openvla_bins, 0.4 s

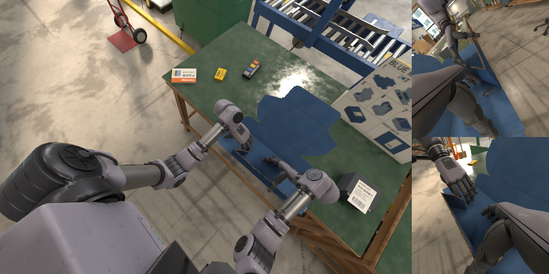R 274 170 719, -62 42 66, 8 -80 59, 96, tips 17 -26 117, 27 116 118, 5 119 118, -17 115 116, -41 108 99. L 149 33 796, 0 37 93, -78 -58 23, 96, tips 15 12 123, 26 -106 124, 5 -107 125, -16 -106 122, -40 -102 103. Base. Camera 1597, 0 -36 -93

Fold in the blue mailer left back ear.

128 128 128 128 128 128 255 128 128 128 128 128 128 128 128 128 128 128 128 128 128 128 111 69 149 128 123 113 255 128 128 128 128 128 128 128 128 128 128 128 128 128 128 128 128 128 128
